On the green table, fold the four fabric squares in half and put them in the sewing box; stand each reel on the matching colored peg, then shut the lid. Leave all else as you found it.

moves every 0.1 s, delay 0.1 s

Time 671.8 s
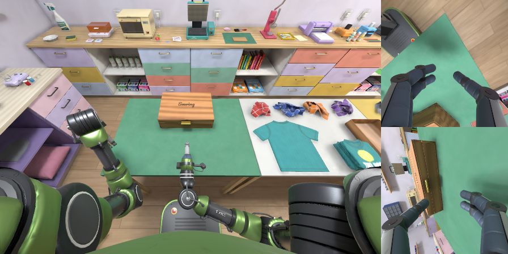C555 R498662324500550587500587450060t500461645i512538647m488538647e579657236 L402645328500600500426500567033t500526645i512475646m488476646e437657267 E500555

hold
hold
hold
hold
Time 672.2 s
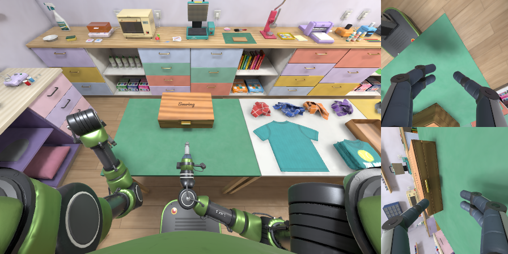C555 R498662324500550587500587450060t500461645i512538647m488538647e579657236 L402645328500600500426500567033t500526645i512475646m488476646e437657267 E500555

done
